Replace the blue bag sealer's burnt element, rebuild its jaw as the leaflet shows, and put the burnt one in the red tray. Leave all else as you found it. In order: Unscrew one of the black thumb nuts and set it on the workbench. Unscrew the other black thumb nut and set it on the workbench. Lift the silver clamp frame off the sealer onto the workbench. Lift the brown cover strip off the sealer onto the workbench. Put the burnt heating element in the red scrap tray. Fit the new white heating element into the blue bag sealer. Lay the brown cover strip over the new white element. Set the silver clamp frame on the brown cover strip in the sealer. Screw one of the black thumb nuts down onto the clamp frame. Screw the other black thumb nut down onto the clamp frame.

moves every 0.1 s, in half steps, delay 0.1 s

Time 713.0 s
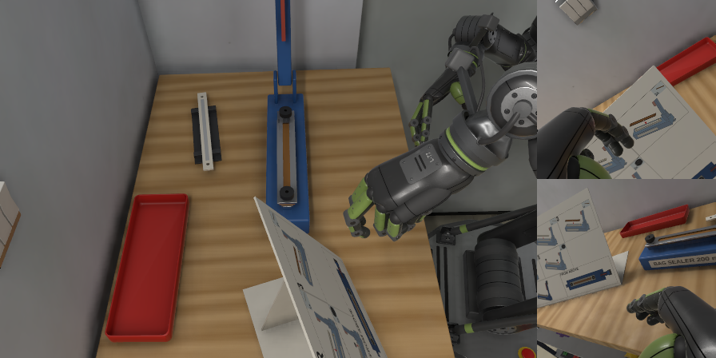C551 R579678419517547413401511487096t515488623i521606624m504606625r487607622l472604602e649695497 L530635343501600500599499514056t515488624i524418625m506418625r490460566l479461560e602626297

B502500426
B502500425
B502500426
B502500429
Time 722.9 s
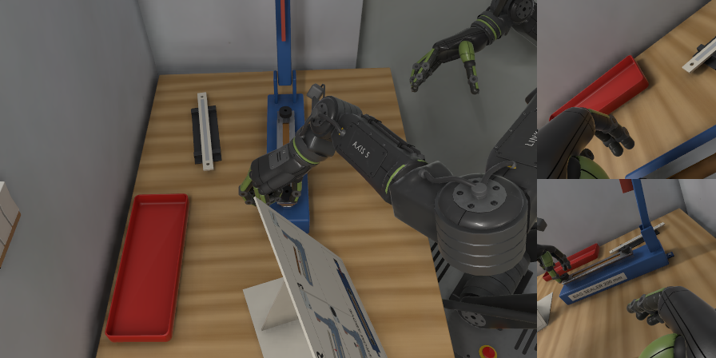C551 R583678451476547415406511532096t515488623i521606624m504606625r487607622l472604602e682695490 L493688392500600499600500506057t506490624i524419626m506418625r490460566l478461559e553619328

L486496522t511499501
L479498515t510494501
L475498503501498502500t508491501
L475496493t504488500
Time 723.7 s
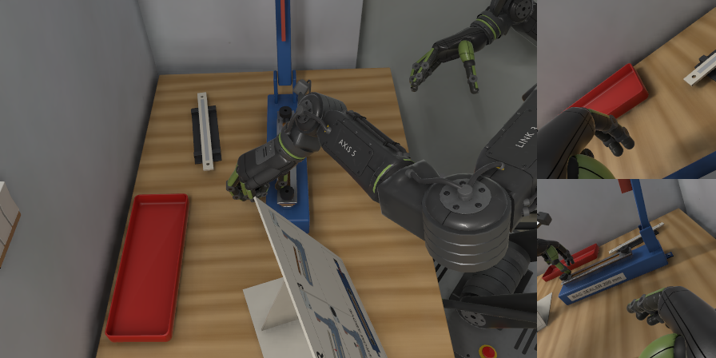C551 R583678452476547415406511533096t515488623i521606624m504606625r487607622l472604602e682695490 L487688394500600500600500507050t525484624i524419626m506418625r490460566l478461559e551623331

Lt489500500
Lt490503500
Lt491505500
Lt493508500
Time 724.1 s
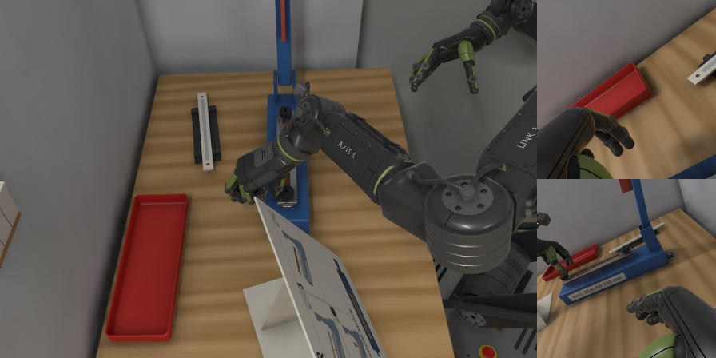C551 R583678452476547415406511532096t515488623i521606624m504606625r487607622l472604602e682695490 L487688393500600500600500507045t516479624i524419626m506418625r490460566l478461559e551623330

Lt495509501
L507500493t497511501
L512500486t498512501
L520500483t499512500
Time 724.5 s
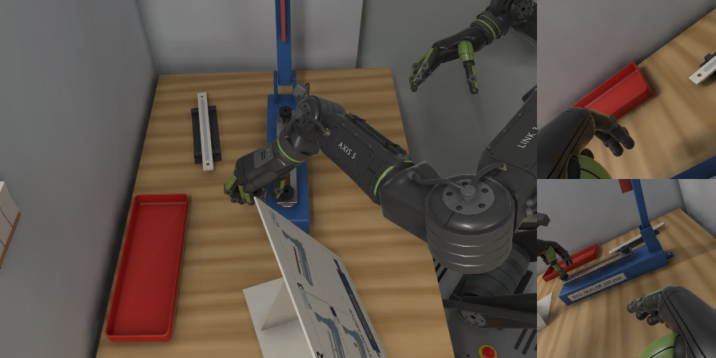C551 R583678452476547415406511532096t515488623i521606624m504606625r487607622l472604602e682695490 L487688392500600500600500507047t512481624i524419626m506418625r490460566l478461559e552622330

L526500488t499513500
L529500496t501514500
L527500507t504512500
L521498515t506508500
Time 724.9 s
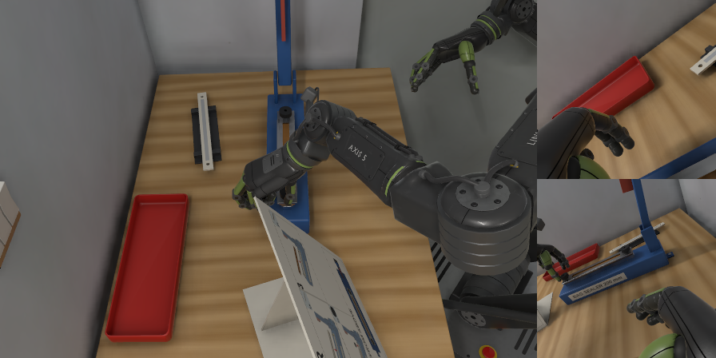C551 R583678451476547415406511532096t515488623i521606624m504606625r487607622l472604602e682695490 L491688389500600500600500506058t509491624i524419626m506418625r490460566l478461559e554618328

L512498521t505502500
L504498522t504499500
L496498522t502494500
L490496517t501492500
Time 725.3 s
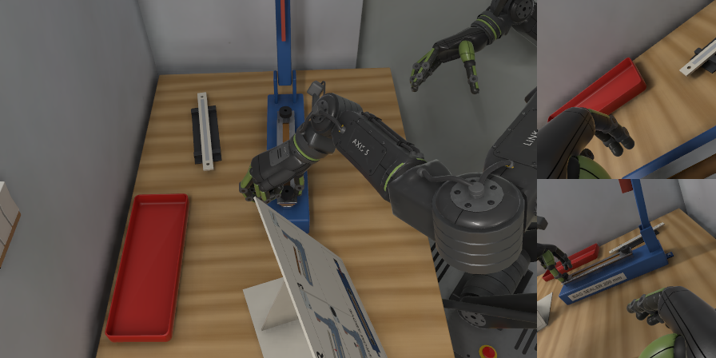C551 R583678452476547415406511532096t515488623i521606624m504606625r487607622l472604602e682695490 L493688394500600500600500507063t515497624i524419626m506418625r490460566l478461559e553620329

L482496513t501490501
L479498505t500489500
L476498495t499487500
L479496485t498486500
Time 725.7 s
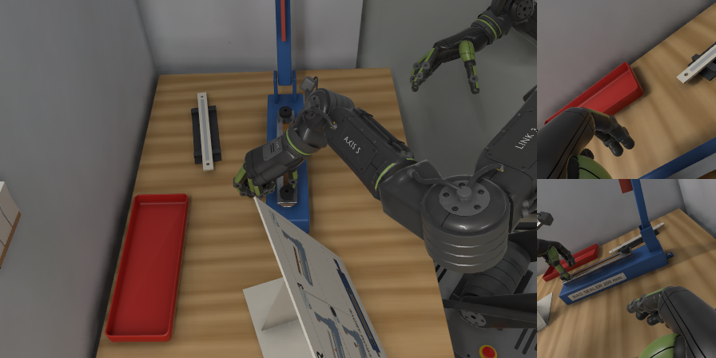C551 R583678452476547415406511533096t515488623i521606624m504606625r487607622l472604602e682695490 L490688396500600500600500507061t518495624i524419626m506418625r490460566l478461559e551624331

L484496477t495486500
L494498475498508501500t492490500
L506498478500522500500t490495499
L518498487500532500500t492501499
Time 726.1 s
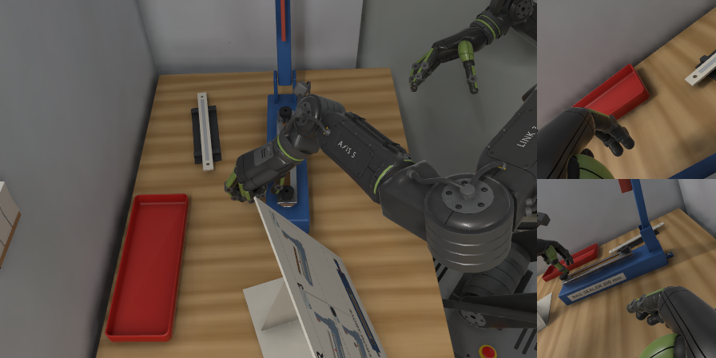C551 R583678452476547415406511532096t515488623i521606624m504606625r487607622l472604602e682695490 L487688393500600500600500503044t518478624i524419626m506418625r490460566l478461559e551622330

L525498497500534500500t495505500
L526498506500534500500t498508500
L531500515500532500500t500511501
L525498524500532500500t503510501
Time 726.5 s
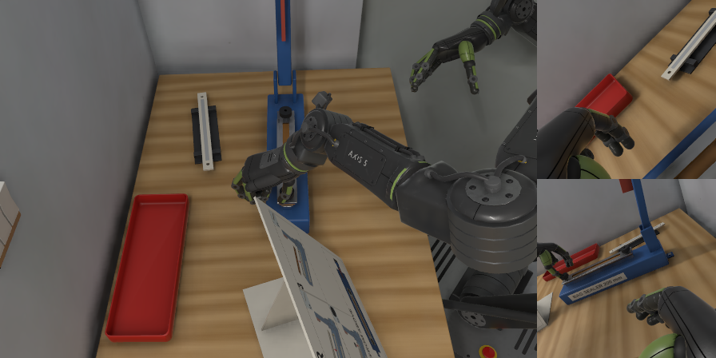C551 R583678451476547415406511532096t515488623i521606624m504606625r487607622l472604602e682695490 L491688392500600499598500478046t509480623i524419626m506418625r490460566l478461559e555615327

L520498530502532499500t506510501
L510496535502526499500t509507501
L501496532502514499500t511502501
L497490527501506502500t511497501
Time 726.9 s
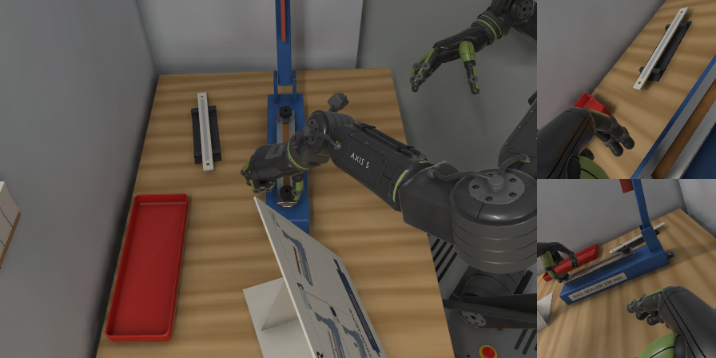C551 R583678451476547415406511532096t515488623i521606624m504606625r487607622l472604602e682695490 L494688397501600499591499458062t509496624i524419626m506418625r490460566l478461559e556614326

L501482519t508492501
L510476503t505490500
L519478481t500494500
L522484469t497498500
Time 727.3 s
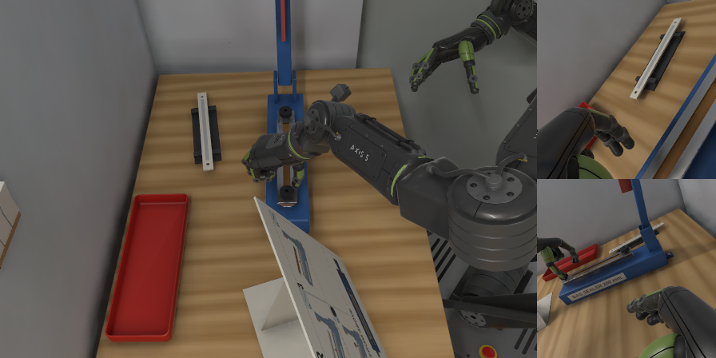C551 R583678452476547415406511533096t515488623i521606624m504606625r487607622l472604602e682695490 L495685399500600500590500457055t519489625i524419626m506418625r490460566l478461559e555615327

L525492467t496500500
L520496476
hold
Lt499500500
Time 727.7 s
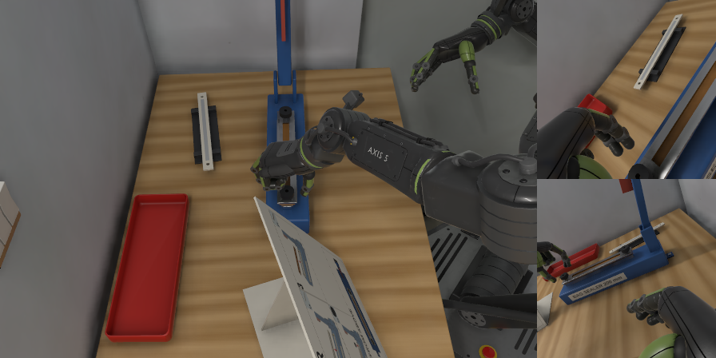C551 R583678451476547415406511532096t515488623i521606624m504606625r487607622l472604602e682695490 L499683393499600500590500457054t516488624i524419626m506418625r490460566l478461559e560606324

hold
hold
L499504498500490500500
L495512494500474497500
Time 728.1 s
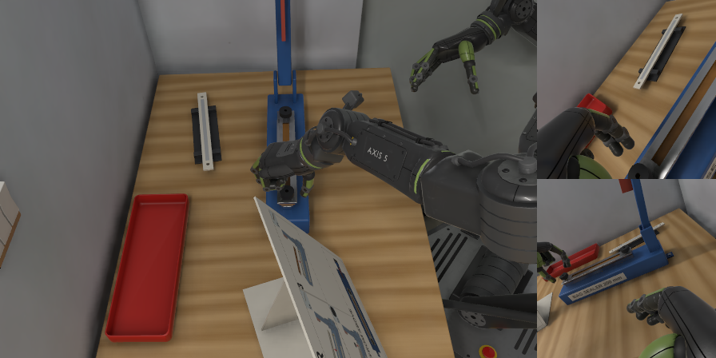C551 R583678452476547415406511532096t515488623i521606624m504606625r487607622l472604602e682695490 L499684393500600500591500458054t515488624i524419626m506418625r490460566l478461559e560606324

L491518494500464497500
L486518495500460500500
L483512497498460501500
L480504500498462501500
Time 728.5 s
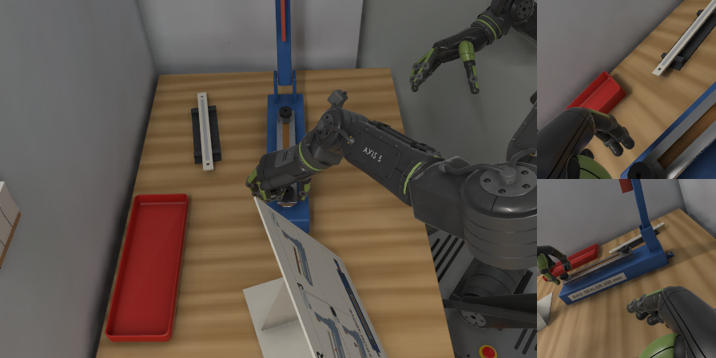C551 R583678452476547415406511532096t515488623i521606624m504606625r487607622l472604602e682695490 L497688392501600500599499483054t515488624i524419626m506418625r490460566l478461559e558611325

L482500506500468500500
L489498515500474500500
L491496521498484501500t502496500
L486496522498494501500t504493500
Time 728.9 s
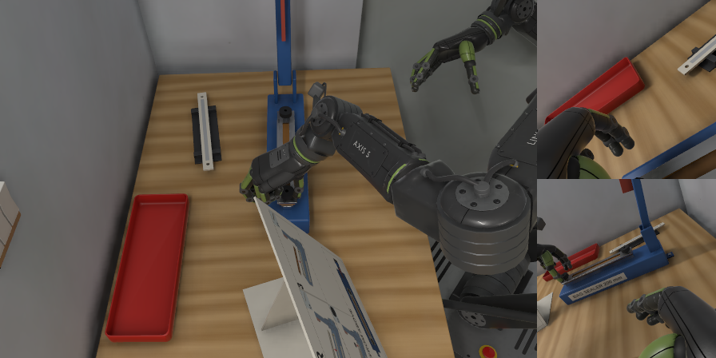C551 R583678451476547415406511532096t515488623i521606624m504606625r487607622l472604602e682695490 L494688393501600501600499506060t512494624i524419626m506418625r490460566l478461559e553619328

L480496517t505491500
L475496510t505487500
L474496502501508502500t502485500
L478498496500522500500t499485500
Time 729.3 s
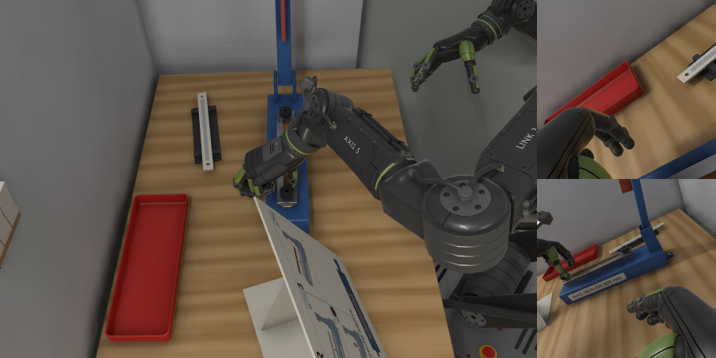C551 R583678452476547415406511533096t515488623i521606624m504606625r487607622l472604602e682695490 L490688396501600501600499507059t519493624i524419626m506418625r490460566l478461559e551624331

L486498488498532501500t497489500
L497498485498534501500t495494500
L509498486501534502500t495499500
L517496490501534502500t495503500
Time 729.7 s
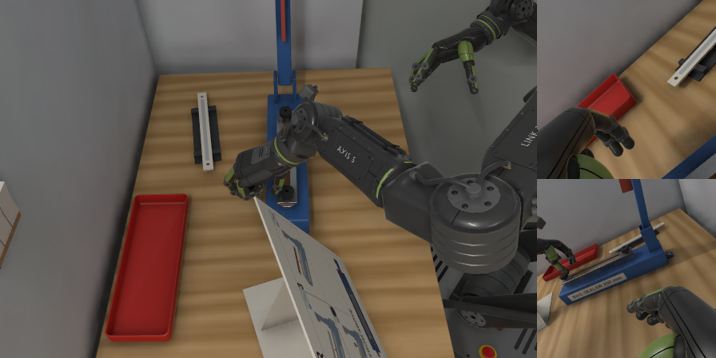C551 R583678452476547415406511532096t515488623i521606624m504606625r487607622l472604602e682695490 L487688394501600500599499486044t518478624i524419626m506418625r490460566l478461559e552621329

L524498495500534500500t495507500
L530500503500534500500t496510500
L531500509500528500500t499513501
L531500515500516500500t502516501
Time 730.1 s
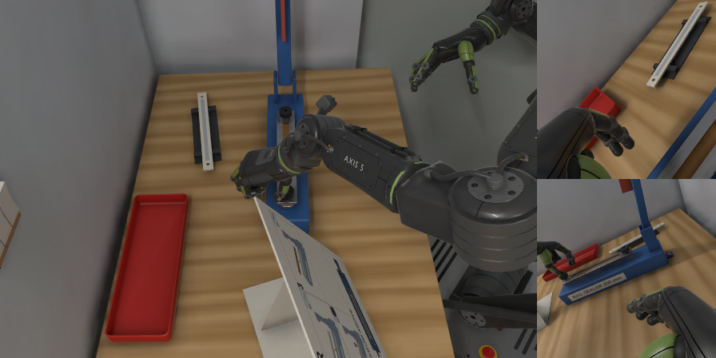C551 R583678452476547415406511532096t515488623i521606624m504606625r487607622l472604602e682695490 L490688393500600500593500463043t510477623i524419626m506418625r490460566l478461559e556614326

L528494514502508499500t506515501
L524482510t509511501
L524476500t510505501
L527478490t504499500
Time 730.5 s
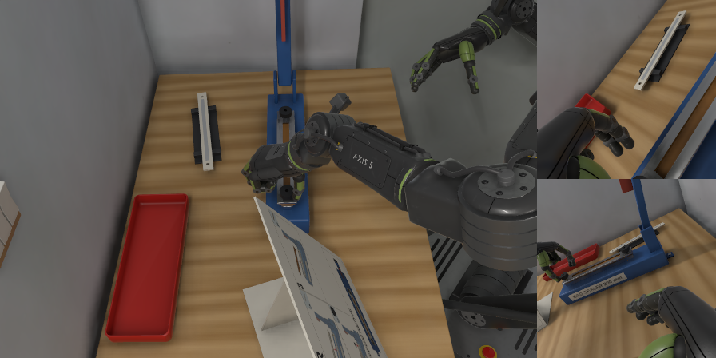C551 R583678452476547415406511532096t515488623i521606624m504606625r487607622l472604602e682695490 L495686395501600500591500458060t514493624i524419626m506418625r490460566l478461559e557611325

L523484488t500495500e519480489
L513492493t499494500e511494492
hold
hold
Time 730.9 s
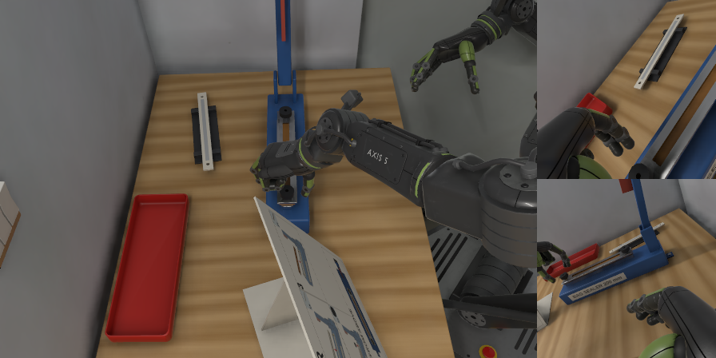C551 R583678451476547415406511532096t515488623i521606624m504606625r487607622l472604602e682695490 L499683393500600501591500458056t516489624i524419626m506418625r490460566l478461559e561607323

L501500502500498500500t499499500
L499506498498484501500
L496516495498470501500
L491520494498462501500
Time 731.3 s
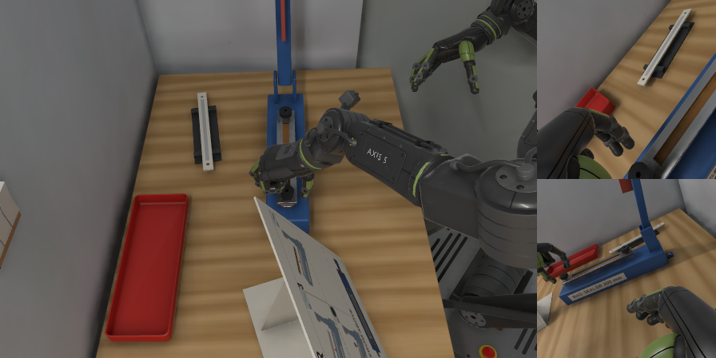C551 R583678452476547415406511532096t515488623i521606624m504606625r487607622l472604602e682695490 L498685393500600500594500465055t515488624i524419626m506418625r490460566l478461559e560608324

L486518495498460501500
L482510499500462500500
L480500502500464500500
L484498509498470501500
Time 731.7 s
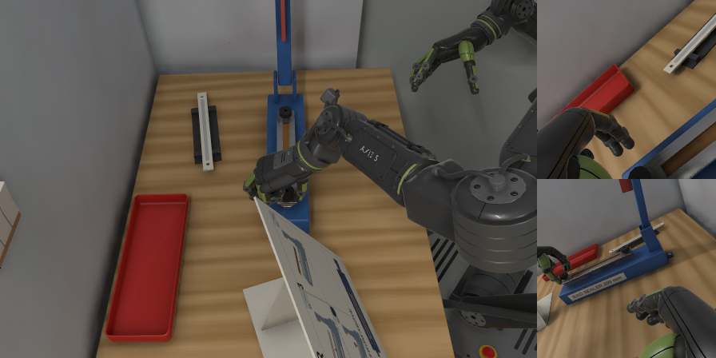C551 R583678452476547415406511532096t515488623i521606624m504606625r487607622l472604602e682695490 L495688392500600500600500493055t515488624i524419626m506418625r490460566l478461559e556614326

L491498519498478501500
L489496523500488500500t503495500
L484496522t506493500
L479496515t507490501
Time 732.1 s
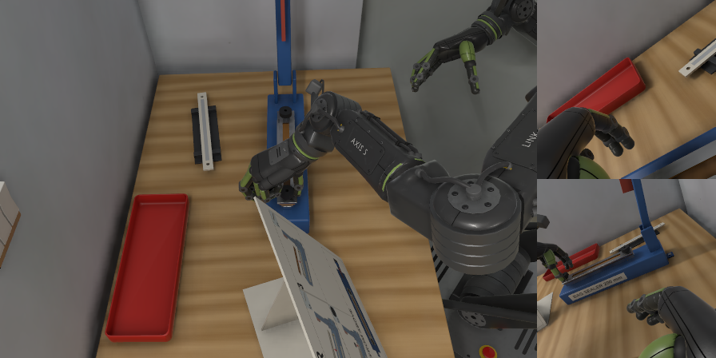C551 R583678451476547415406511532096t515488623i521606624m504606625r487607622l472604602e682695490 L493688394501600500600499508062t511496624i524419626m506418625r490460566l478461559e552621329

L475496506t506486501
L474496494t502485500
L479498485498504501500t498486499
L489498481498516501500t495490499
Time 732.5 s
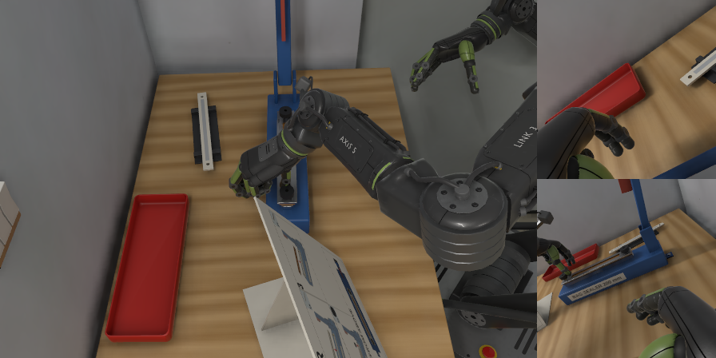C551 R583678452476547415406511533096t515488623i521606624m504606625r487607622l472604602e682695490 L488688396501600500600499507053t521487625i524419626m506418625r490460566l478461559e550624331

L501498482498528501500t494495499
L512496486500532500500t493500500
L521498492500534500500t494505500
L527498500500534500500t496508501
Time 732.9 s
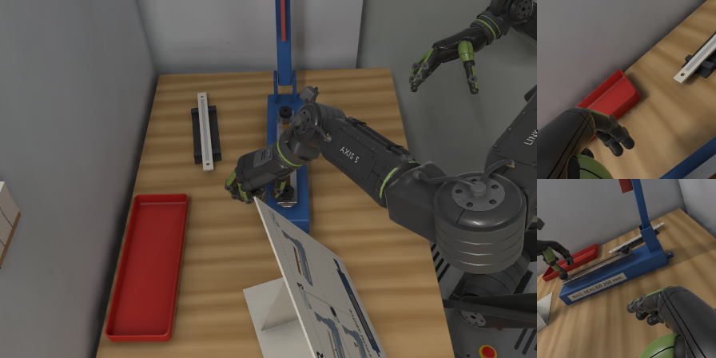C551 R583678452476547415406511532096t515488623i521606624m504606625r487607622l472604602e682695490 L488688392500600500599500489042t516476623i524419626m506418625r490460566l478461559e553619328

L530500508500534500500t497511501
L531500519502536499500t500515501
L530500528502534499500t503516501
L521498532502522499500t508515501
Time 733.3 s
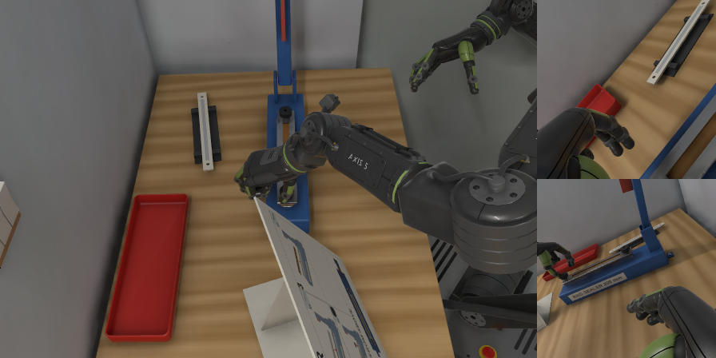C551 R583678451476547415406511532096t515488623i521606624m504606625r487607622l472604602e682695490 L492688393500600499594499465049t506483623i524419626m506418625r490460566l478461559e556614326

L511496532500512500500t511508501
L509486526t512501501
L511478515t509496501
L514478495t505494501
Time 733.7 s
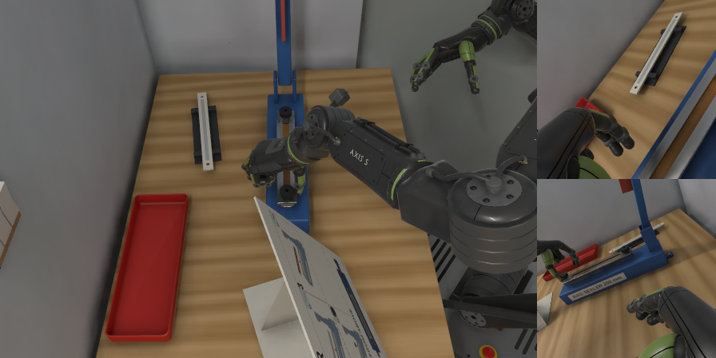C551 R583678452476547415406511533096t515488623i521606624m504606625r487607622l472604602e682695490 L495686399500600499591499458062t517495624i524419626m506418625r490460566l478461559e555615327

L518482480t499494500
L519488471t496495500
L518494474
L512496486
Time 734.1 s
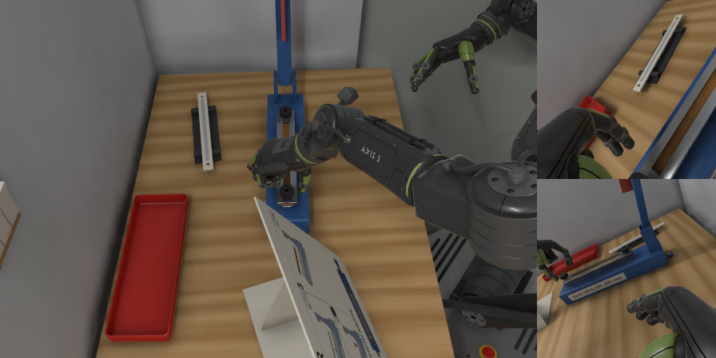C551 R583678452476547415406511532096t515488623i521606624m504606625r487607622l472604602e682695490 L498684394500600499591499458055t516489624i524419626m506418625r490460566l478461559e559610324

L505498496
hold
L501498502
L501498502t500496500i500505500m500504501
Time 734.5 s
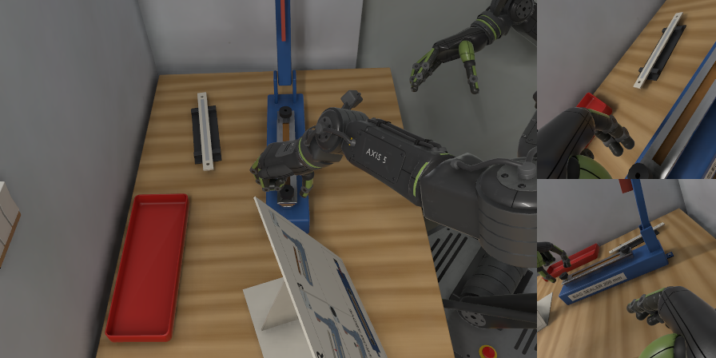C551 R583678452476547415406511532096t515488623i521606624m504606625r487607622l472604602e682695490 L499684393500600499591499458054t515488625i524419626m506418625r490460566l478461559e560607324

L503506500503500500500
L503516500t500496500i500505500m500505500
L503516500t500496500i500506500m500505500
L501512502t500496500i500506500m500506500
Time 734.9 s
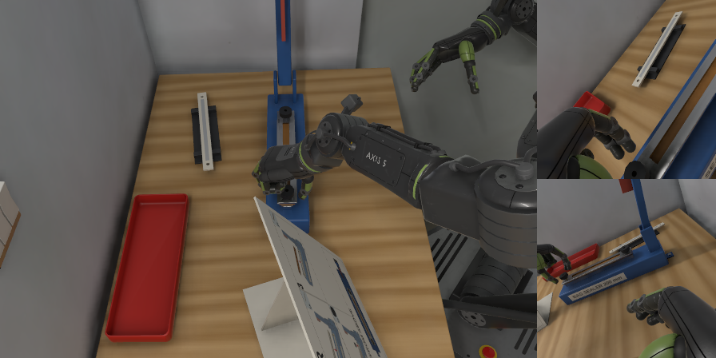C551 R583678452476547415406511532096t515488623i521606624m504606625r487607622l472604602e682695490 L499686393500600501591500458046t515484625i524424626m506423625r490460566l478461559e560608324

Lt500496500i500506500m500505500
L501502502t500496500i500506500m500505500
Lt500496500i500506500m500506500
Lt500495500i500507500m500505500
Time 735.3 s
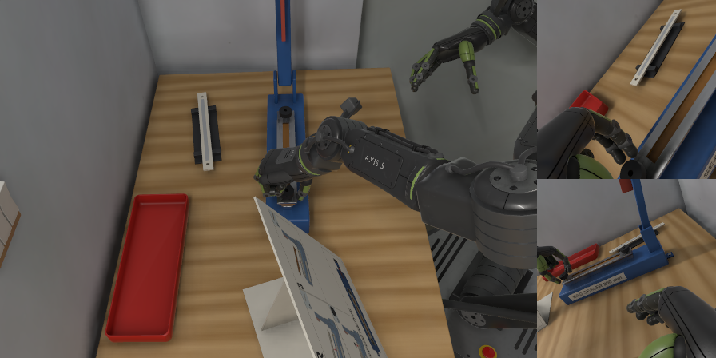C551 R583678452476547415406511532096t515488623i521606624m504606625r487607622l472604602e682695490 L499687393500600501591500458034t515480625i524432626m506429625r490460566l478461559e559609324

Lt500495500i500507500m500506500
Lt500495500i500507500m500506500
Lt500495500i500501499m500505500
Lt500495500m500506500
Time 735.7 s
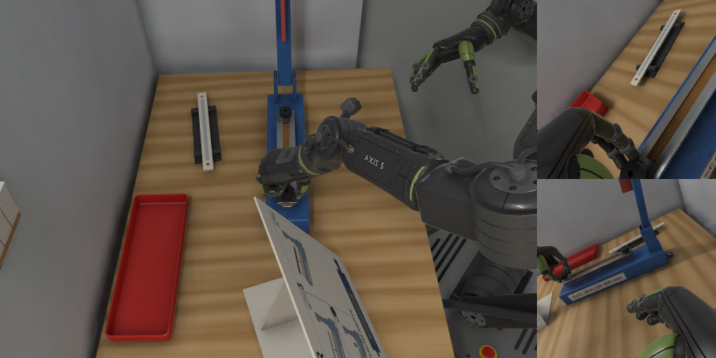C551 R583678452476547415406511532096t515488623i521606624m504606625r487607622l472604602e682695490 L499687393500600501591500458023t515475625i524437627m506437626r490460566l478461559e559609324

Lt500498500i499505499m500501500
Lt500493498i499509498m500503498r500500499
Lt500489497i499511498m500505497r500500497l501500497
L503500500500494500500t501488497m500506497
